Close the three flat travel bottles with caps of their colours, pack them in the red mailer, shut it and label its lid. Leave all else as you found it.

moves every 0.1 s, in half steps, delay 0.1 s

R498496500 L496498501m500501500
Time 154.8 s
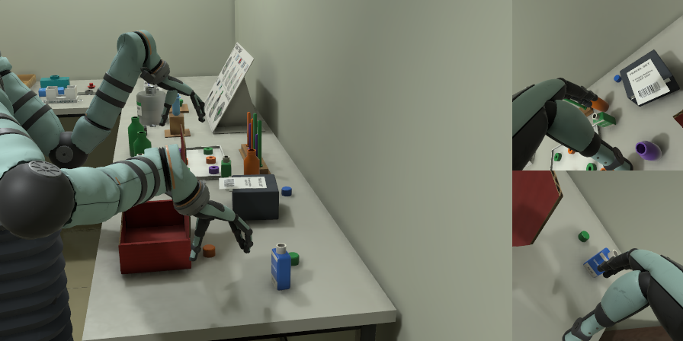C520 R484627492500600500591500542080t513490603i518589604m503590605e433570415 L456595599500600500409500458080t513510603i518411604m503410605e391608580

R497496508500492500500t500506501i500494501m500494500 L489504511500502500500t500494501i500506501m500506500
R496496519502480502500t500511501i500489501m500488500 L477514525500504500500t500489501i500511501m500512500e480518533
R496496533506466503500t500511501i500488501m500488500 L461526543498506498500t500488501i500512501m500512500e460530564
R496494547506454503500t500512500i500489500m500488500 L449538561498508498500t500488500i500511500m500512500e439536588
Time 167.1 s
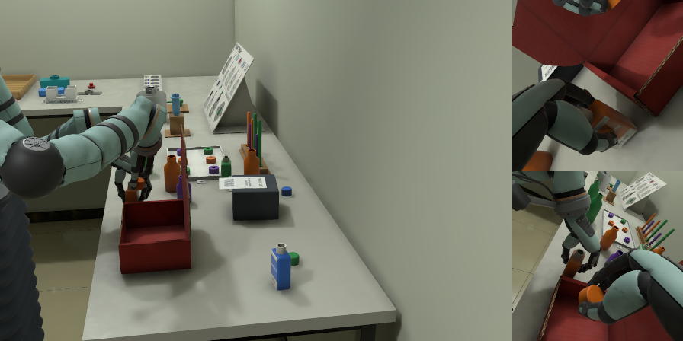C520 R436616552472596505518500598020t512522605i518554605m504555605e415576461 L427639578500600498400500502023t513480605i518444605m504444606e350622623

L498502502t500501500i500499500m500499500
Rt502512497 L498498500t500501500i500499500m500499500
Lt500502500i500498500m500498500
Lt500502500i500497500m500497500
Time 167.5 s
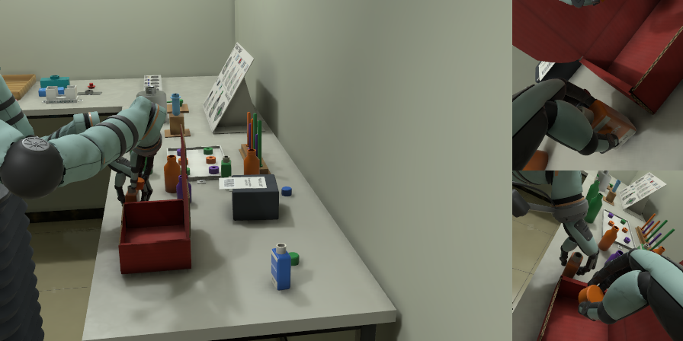C520 R436616552472596505518500598020t513522605i518554605m504555605e415576461 L427640578500600498400500502027t513482605i518442605m504442606e350622623

Lt500505500i500494500m500493500
Lm500493500
Lt500503500i500496500
Lt500501500m499498499
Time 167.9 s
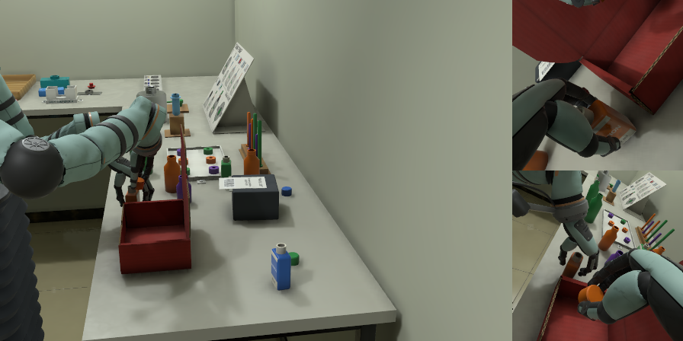C520 R436616552472596505518500598020t513522605i518554605m504555605e415576461 L427640578500600497400500502037t513486605i518437605m504436606e350622623

Lm499500499
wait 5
L498498500498500498500
L498498502486500500500
L499498504470500502500
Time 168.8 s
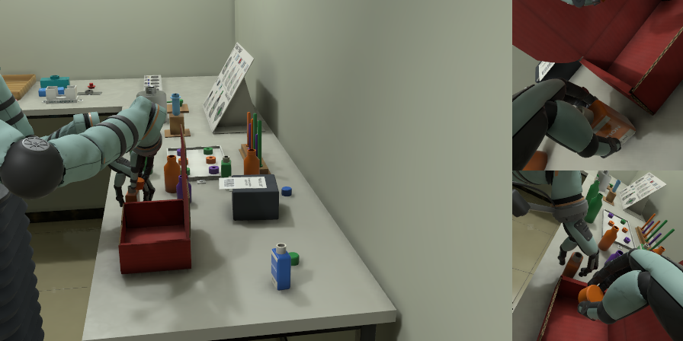C520 R436616552472596505518500598020t513522605i518554605m504555605e415576461 L427640578500600495400500502038t512487605i518435605m503435605e349622624

L499498504458500501500t500499500
L497498506452500500500
L499498506450500500500
L499500506450500500500
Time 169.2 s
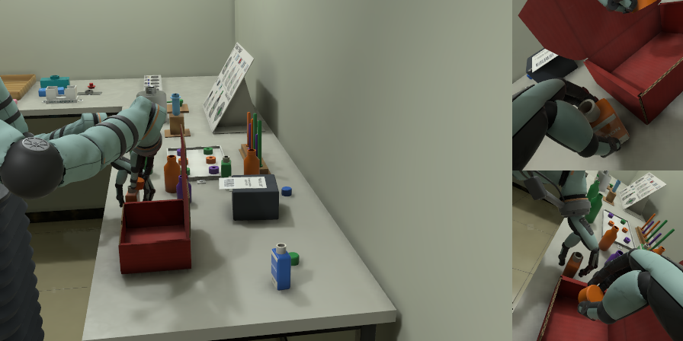C520 R436616552472596505518500598020t513522605i518554605m504555605e415576461 L427640578499593463400500502038t513486605i518435605m503435605e344622629

L499502504450500500500
L499502504450500500500
L499502504450500500500
L498502502452500500500
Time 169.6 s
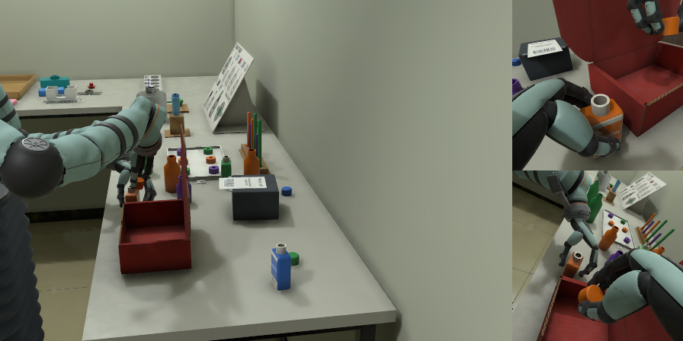C520 R436616552472596505518500598020t513522605i518554605m504555605e415576461 L427640578498569427400500503038t513486605i518435605m503435605e336621635

L498500502460500501500
L498500502470498502500t500497500i500503500m500503500
L498500500484498500500t500495500i500505500m500505500
Lt500494500i500506500
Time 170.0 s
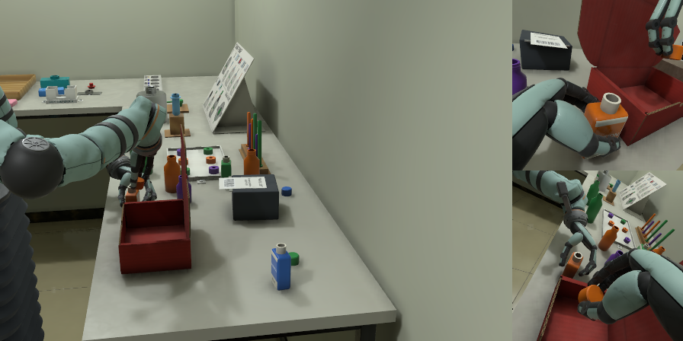C520 R436616552472596505518500598020t513522605i518554605m504555605e415576461 L428640578498551414400500502035t513485605i518437606m503437605e334621636

Lt500495500i500506500m500505500
Lt500495500i500506500m500505500
Lt500497500i500501500m500505500
Lt500498499i500502499m500501500
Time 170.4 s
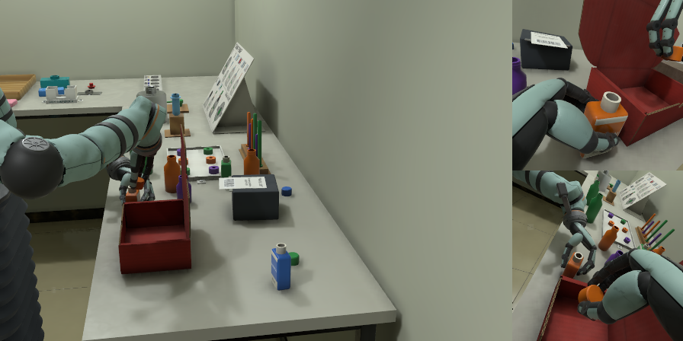C520 R436616552472596505518500598020t513522605i518554605m504555605e415576461 L428640578499550414400500502025t513481605i518443606m503443605e334621636

Lt500494499i500504499
Lt501489497i499507498m500502499
Lt501487497i499508498m500503499
hold
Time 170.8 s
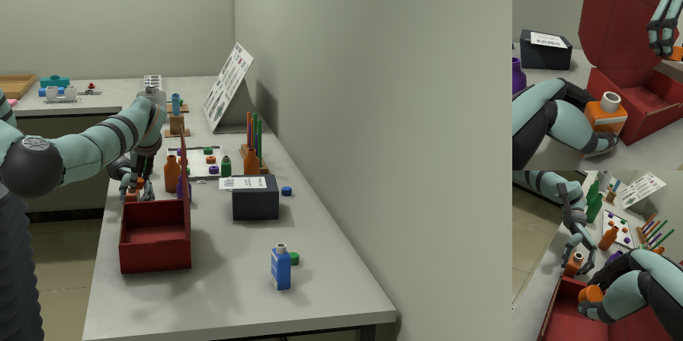C520 R436616552472596505518500598020t513522605i518554605m504555605e415576461 L428640578499550414400500502024t513479605i518443605m503442605e334621636

Li500509498m500504498
hold
Lm500504499
hold
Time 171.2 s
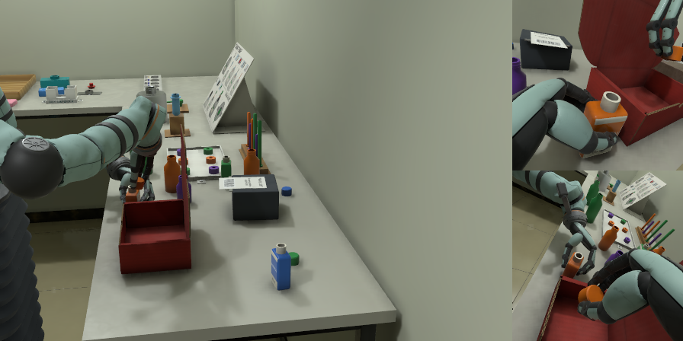C520 R436616552472596505518500598020t513522605i518554605m504555605e415576461 L428640578499550414400500502023t513479605i518443605m503443605e334621636

hold
R496496502
R489492524
R480486549
